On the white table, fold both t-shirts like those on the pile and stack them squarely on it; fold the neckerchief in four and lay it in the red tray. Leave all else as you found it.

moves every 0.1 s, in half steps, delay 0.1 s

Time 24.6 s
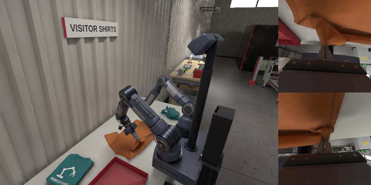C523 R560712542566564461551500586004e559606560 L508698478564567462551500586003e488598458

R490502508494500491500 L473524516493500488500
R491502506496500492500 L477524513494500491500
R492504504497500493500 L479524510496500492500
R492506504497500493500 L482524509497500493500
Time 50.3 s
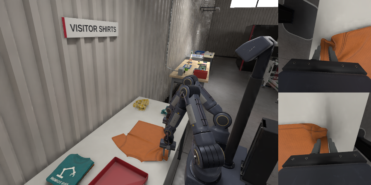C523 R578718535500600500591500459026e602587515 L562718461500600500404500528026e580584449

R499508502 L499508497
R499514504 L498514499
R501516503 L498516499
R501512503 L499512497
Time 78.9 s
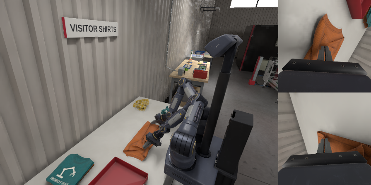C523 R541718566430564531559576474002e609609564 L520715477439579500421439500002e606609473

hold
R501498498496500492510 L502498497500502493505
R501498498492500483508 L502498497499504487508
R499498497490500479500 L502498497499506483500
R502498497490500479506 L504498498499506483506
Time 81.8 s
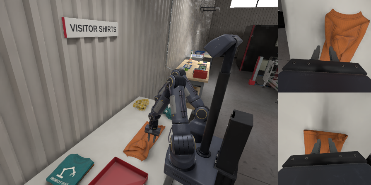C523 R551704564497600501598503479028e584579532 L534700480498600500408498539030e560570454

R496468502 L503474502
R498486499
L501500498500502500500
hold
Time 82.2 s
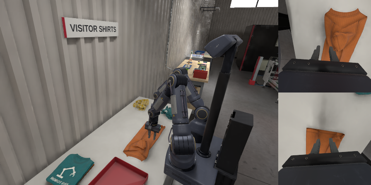C523 R551698565499600500598501482030e585577531 L535696481500600500409500542030e560569452

hold
hold
R498500499500496500500 L504500505500504500500
R496500502500490500500 L509500516500510500500
R491498506498484499500 L514498526499516502500
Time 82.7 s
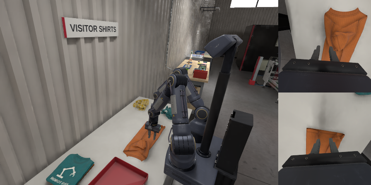C523 R550698565499600500599501484030e585578531 L535696482500600500411500545030e561569453

R488498507498478499500 L518498534499520502500
R486500510498474499500 L523498544499526502500
R484500509496470499500 L524500550498532503500
R483500511496468499500 L528500552499534504500
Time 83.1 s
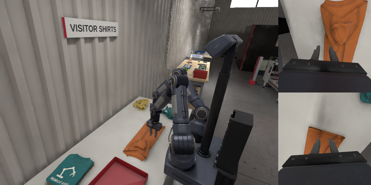C523 R548698567500600498600500501030e585580534 L539696491499600498419500559030e565572456

R483500511497464501500 L528500555499536504500
R484500509497466501500 L528498555498536503500
R484502509496466499500 L527498554499534502500
R484502509496466499500 L527498554499534502500
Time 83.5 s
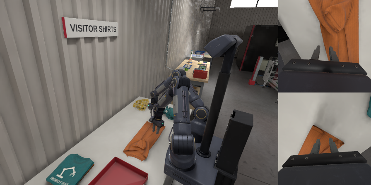C523 R544699570501600495597500526030e584584538 L545696503495600498438499578030e569576461

R487502508498466499500 L525498553498536503500
R488502507498466499500 L527500554499536504500
R487502506496466499500 L525500553501534503500
R488502507496466499500 L525498553499534502500
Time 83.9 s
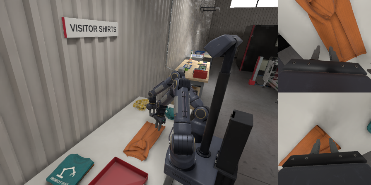C523 R541700572504600493587500549030e584588541 L551696515492600498460499592030e572580465

R489504505497466501503 L526498551498536503500
R489504505497468501500 L525500553498536503500
R489504502496472502500 L525500553496534502500
R490506501496476502500 L524504554494532501500
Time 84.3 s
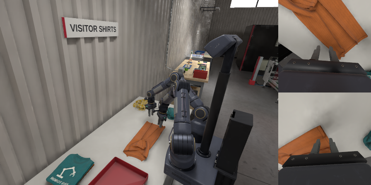C523 R538701574505600492572502569030e583591544 L556696526490599498485500599030e573586470

R488508499495480504503 L527510557493534500500
R488508499495482504503 L527514557493534500500
R488510497495482504503 L526516555493532500500
R489512495497482505500 L524520554493532500500
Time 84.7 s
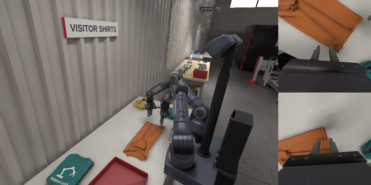C523 R536703574504599488561507579033e583595546 L561698539489599495510506599030e573598478

R487514494497482505500 L523522552493534500500
R490516493495482504500 L521524545493532500500
R493516493495482504500 L517524535494530501500
R494516494497486505500 L512526525496526499500
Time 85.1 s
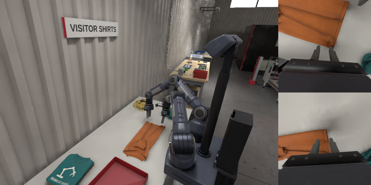C523 R534707573503599485549511586033e582599548 L566703550487599492533512594030e574613484

R496518495498490503500 L509524516498518499500
R499524494 L505528511
R499526494500498500500 L504528508500502500500
R501524496 L502528504
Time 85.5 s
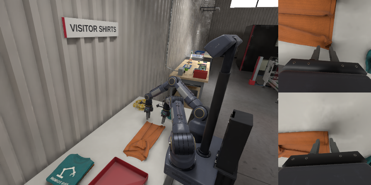C523 R533711572502599484544514589033e581602550 L568709554486599491543514589030e574622487

R499520497 L502524501
R499514497 L500518500
R501510496 L500512500
hold
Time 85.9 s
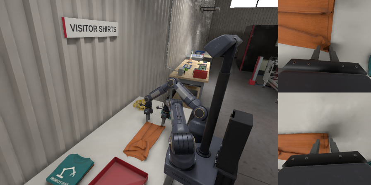C523 R533716572502599484543513589033e580605551 L568715555486599491543514589030e573626487

hold
hold
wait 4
R501502498 L502502497
R499510497 L504512501
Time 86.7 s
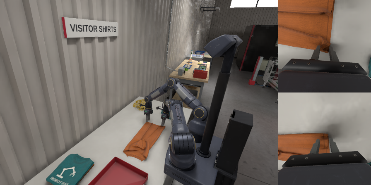C523 R533716572502599484543513589033e580605551 L568715555486599491543514589030e573627487

R501516496 L505520503
R502516497 L505522503
R502516497 L506520502
R499516497 L504520498
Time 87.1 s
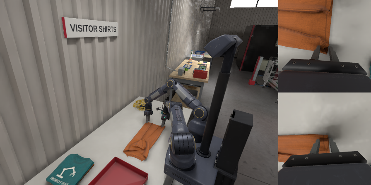C523 R533720572502599484543513589033e579607551 L569719556486599491543514589030e574633488

R499514497 L501518496
R502508497 L499512497
R502504497 L499506497
R502504497 L501504496
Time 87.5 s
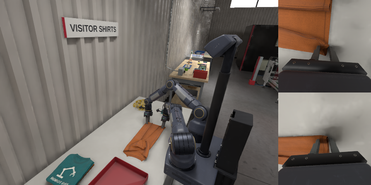C523 R533722572502599484543513589033e579609552 L569722556486599491543514589030e574636488

L498504496
hold
R501504496500500500494 L499506494500500500497
R500504493 L497506493
R498504492498500499490 L498504492
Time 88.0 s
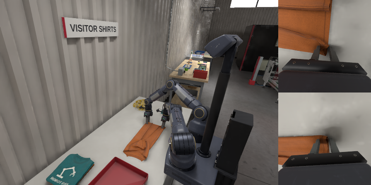C523 R533722572502599485543513589033e578609551 L569722556486599492543514589030e573635488

L497504491
R498502489497500501485 L497504491500500500491
R496502488 L497504491
R498502489500500500495 L498504492500500500494
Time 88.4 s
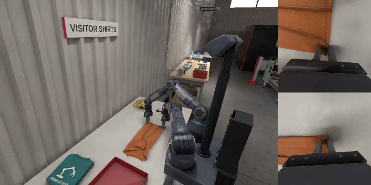C523 R532723571502599484543514589018e578609551 L569722555486599491543514589019e573633488

R497502491 L497504491
R498502492500500500496 L498504492500500500496
R498502492 L498504492
R499502494500500500497 L498506492500500500497
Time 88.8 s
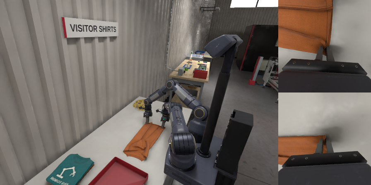C523 R532723570502599484543513589010e578609551 L568722554486599491543514589010e573632488

R498502492 L497504491
R498502492 L497504491
R498502492 L497504491
hold
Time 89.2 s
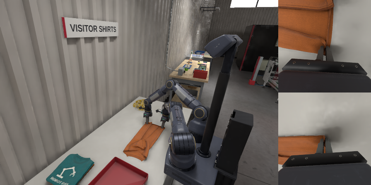C523 R531723569502599484543514589005e577608550 L568722554487599491543514589007e573630488

R499502494 L500504493
hold
hold
hold
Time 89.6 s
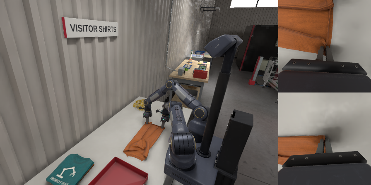C523 R531723569502599484543513589005e577608550 L567722553486599491543514589007e573630488

hold
R499496494 L498500492
R498490492 L498492489
R498482489 L496484485502502501500
R496476488 L497478483
R496470485503500499500 L495472482503500499500
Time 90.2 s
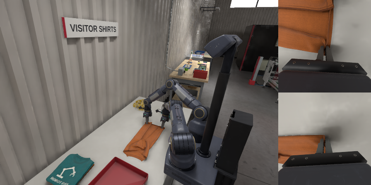C523 R531720567502599484543513589005e577606549 L567720551486599492544514589006e573623487

R492466483 L493468478501500498495
R490462479 L491462474501500498500
R489458476501500498500 L490460472
R487456472 L487456470
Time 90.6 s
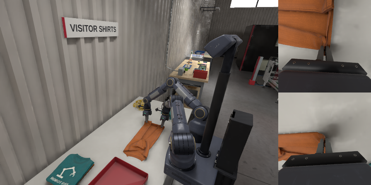C523 R529713564503599485543512589005e577600546 L565713547487599493544512589006e572612484

R487454470503500499500 L486454467503500499500
R486452467 L484452463
R484450463503500499500 L483452460503500499500
R482452462 L482454459
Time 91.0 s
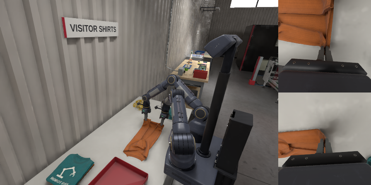C523 R526703558503599487544511589005e578592540 L562704540487599495544511589004e571598478

R482456462501500498500 L483456457501500498500
R482458462504500498500 L483458457504500498500
R482460459505500496500 L481460456504500498500
R481460456507500497500 L479460455507500497500
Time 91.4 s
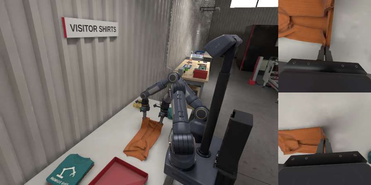C523 R522694550505599489544508590005e577587534 L558695532489599497544508589004e568586471

R478458454509500497500 L478458454508500496500
R477460451511500495500 L478458454508500496500
R476458450509500494500 L477458451509500497500
R477460448508500496500 L476462450509500497500
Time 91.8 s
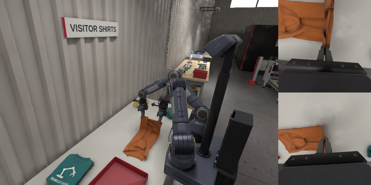C523 R517686540508600495544501590005e574582525 L553686522492600503544501590004e563575460

R475464447509500497500 L476466450511500495500
R475470447511500495500 L476470450509500494500
R475476447511500495500 L475474447508500496500
R473484446511500495500 L475482447509500497500
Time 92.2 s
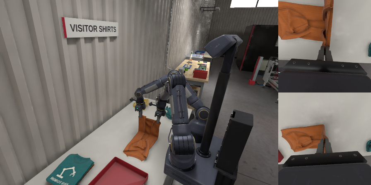C523 R511678528511599503544492589005e571579516 L547679511495599511544492589004e557566448

R474490445511500495500 L475490447511500495500
R474498445511500495500 L475500447509500494500
R473506443509500497500 L474506445509500494500
R474514445508500496500 L474512445509500497500
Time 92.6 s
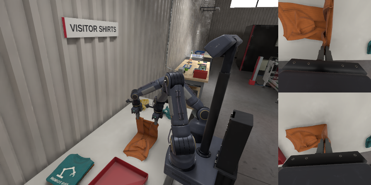C523 R506678518515598510544485589005e565582507 L542678501499599517544485588004e550562437

R474518442509500497500 L474518445509500497500
R474524442511500495500 L474524445511500495500
R473528443509500497500 L474528445511500495500
R473532446509500497500 L473530446511500495500
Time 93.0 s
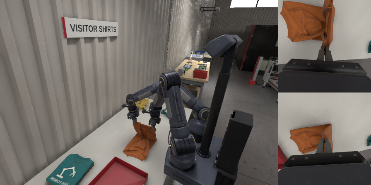C523 R500682506518597517543477587005e557588497 L536683489502597525544477587004e542562430

R477530448509500497500 L476530450508500496500
R479532452508500496500 L478532454508500496500
R483532457508500496500 L482532459511500495500
R483536460509500497500 L483536460511500495500
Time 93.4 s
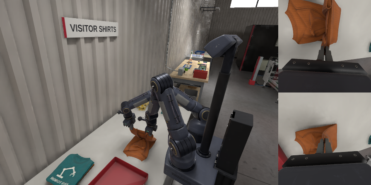C523 R494689496521595523542470586005e550597488 L530690479505595531543470585004e529565424

R482538462509500497500 L484538463509500497500
R486542464509500497500 L486542464508500496500
R487544470508498496500 L487542470508498496500
R490542472508498496500 L489542473508500496500
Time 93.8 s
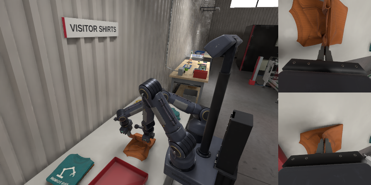C523 R491698487524592529541463583005e545609480 L527698471509593537541463583004e514573419

R491540477507500497500 L489540476507500497500
R492538480506500499500 L493538478507500497500
R494534484506500499500 L495534482507500497500
R496530488506500499500 L494530487506500499500
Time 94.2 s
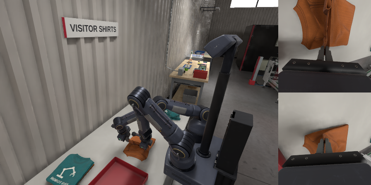C523 R488708482527590534540457581005e542621475 L524708466511590542540457581004e503583414

R498524489504500498500 L497526491504500498500
R500520493503500499500 L500520493503500499500
R501514496 L499514494503500499500
R501508498 L501508496
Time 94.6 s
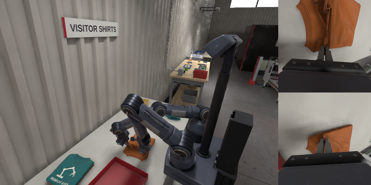C523 R487712480528589536539455580005e541627473 L523712464512589544540455580004e498589412

R501500498500500500500
R503498499
hold
hold
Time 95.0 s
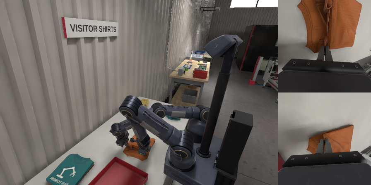C523 R487713480528589537539455580005e541628472 L523713464512589545540454580004e497590411

hold
R503498502 L505498503
hold
L505500503
R503498502
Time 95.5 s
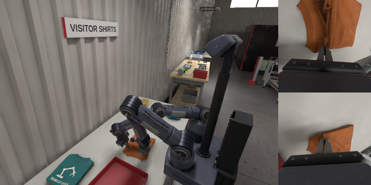C523 R487713480528589536539455580005e541628473 L523713464512589545540455580004e497590412

hold
hold
hold
R501502496 L501500496
R500506493503500499500 L498502492
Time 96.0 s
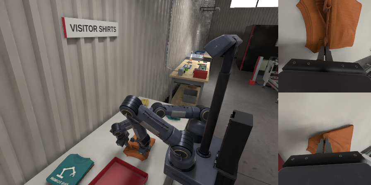C523 R487713480528589536539455580005e541629472 L523713464512589545540455580004e497590412

R499508490 L498504489
R499508490 L499504490501498498500
R498506492 L501502491
R500506493 L501502491
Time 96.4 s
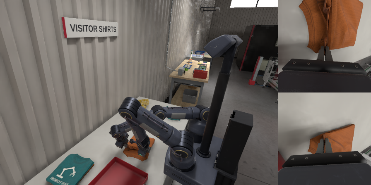C523 R486715478528588538539454580005e541633471 L522714462512588545539454580004e496591408

R500504493503500499500 L498502492
R500502493501500498503 L497502493500500500510
R500502493496500502500 L499500494497500501504
R501500496492500504507 L501500496493500503508
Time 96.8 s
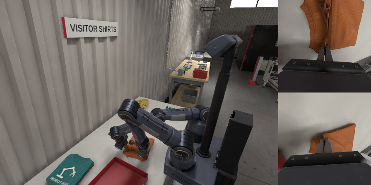C523 R485716476528588537539454580007e541637470 L521715460512589545539454580004e496592407

R499498497491500506500 L502498497491500506500
R501498498489500505506 L501498496489500505514
R502498497489500505500 L501498496489500505500
R501498496489500505506 L501500496489500505507
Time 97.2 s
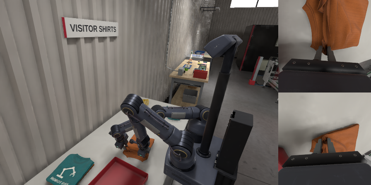C523 R485716476525592531540461583018e541631472 L521715459509592538540461583018e500587415

R501498496489500505500 L501500496488500507500
R501498496489500505506 L499498497488500507506
R501498496488500507500 L501498496489500505500
R500498493489500505500 L497500493491500506500
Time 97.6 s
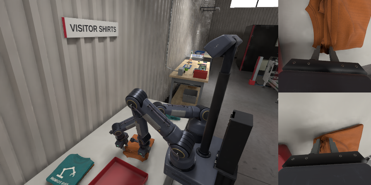C523 R485716475521595524542469585030e541626475 L521715458506595531542470586030e505583424

R498500489492500504500 L496500488492500504500
R494500484493500503507 L494500484493500503507
R492500480495500504500 L492500480493500503500
R493500478495500504500 L492500480495500504500
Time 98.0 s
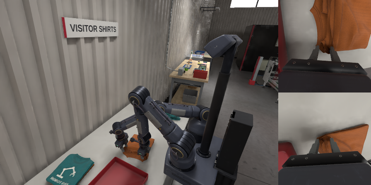C523 R483716471519596519543474587037e541626475 L519715455503597526543475587037e507582427

R495500482493500503500 L495500482495500504500
R496498488493500503504 L496500488495500504504
R499496494 L499498494496500502500
R501494498 L501494498
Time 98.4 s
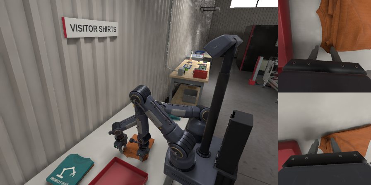C523 R481716469517597515543479588041e541626475 L517715452501597523543479588041e509581428

R503488499 L502490501
R503482502 L503486502
R506478506 L507480504
R507476507500500500505 L506478506500500500505
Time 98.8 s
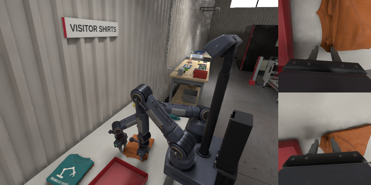C523 R482713469517597515543479588041e541624476 L518712452501597523543479588041e511578427

R508472510 L506476509
R508470510 L508476510
R507480507 L507484507
hold
